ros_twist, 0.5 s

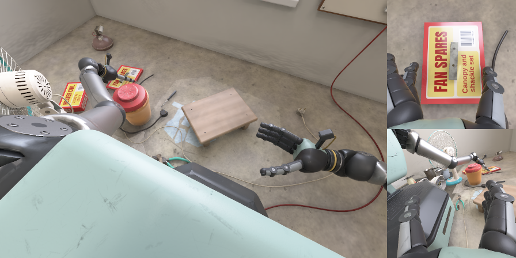R 361 -71 289, -23 97 -7, 95 21 -25, 126, tips 0 -75 145, 23 74 147, 0 74 147, -23 74 147. L 570 741 44, 59 12 -80, 14 -99 -5, 126, tips 0 75 145, 23 -102 129, 0 -74 147, -23 -98 133. Camera 111 30 717, 44 22 -87, 45 -89 0

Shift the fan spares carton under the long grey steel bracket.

right_twist: {linear: {x: 0.000, y: 0.000, z: 0.000}, angular: {x: 0.00, y: 0.00, z: 0.00}}
right_gripper: {position: 0.126}
right_thumb: {thumb_x: 0.000, thumb_y: 0.000, thumb_z: 0.000}
right_index: {index_x: 0.000, index_y: 0.000, index_z: 0.000}
right_middle: {middle_x: 0.000, middle_y: 0.000, middle_z: 0.000}
right_ring: {ring_x: 0.000, ring_y: 0.000, ring_z: 0.000}
left_twist: {linear: {x: 0.004, y: -0.002, z: 0.025}, angular: {x: 0.00, y: 0.00, z: 0.00}}
left_gripper: {position: 0.126}
left_thumb: {thumb_x: 0.000, thumb_y: 0.000, thumb_z: 0.000}
left_index: {index_x: 0.000, index_y: 0.000, index_z: 0.000}
left_middle: {middle_x: 0.000, middle_y: 0.000, middle_z: 0.000}
left_ring: {ring_x: 0.000, ring_y: 0.000, ring_z: 0.000}
